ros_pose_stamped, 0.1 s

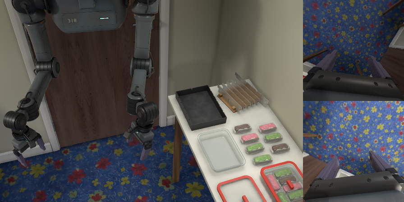R 441 -296 151, 7 11 -99, 73 -68 -2, 94. L 510 149 216, 4 -24 -97, -88 -47 8, 94. Base. Camera 1463 115 1429, -71 7 -70, 11 99 -1
right_pose: {position: {x: 0.4408, y: -0.2958, z: 0.1506}, orientation: {x: -0.915, y: -0.397, z: -0.056, w: 0.037}}
right_gripper: {position: 0.0940}
left_pose: {position: {x: 0.5099, y: 0.1490, z: 0.2157}, orientation: {x: 0.853, y: -0.508, z: 0.078, w: 0.095}}
left_gripper: {position: 0.0940}
base: {forward: 0.0000, left: 0.0000, turn_left: 0.000}

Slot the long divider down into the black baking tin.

right_pose: {position: {x: 0.4408, y: -0.2957, z: 0.1502}, orientation: {x: -0.915, y: -0.397, z: -0.056, w: 0.037}}
left_pose: {position: {x: 0.5078, y: 0.1512, z: 0.2154}, orientation: {x: 0.854, y: -0.506, z: 0.078, w: 0.095}}
base: {forward: -0.0001, left: 0.0000, turn_left: 0.000}
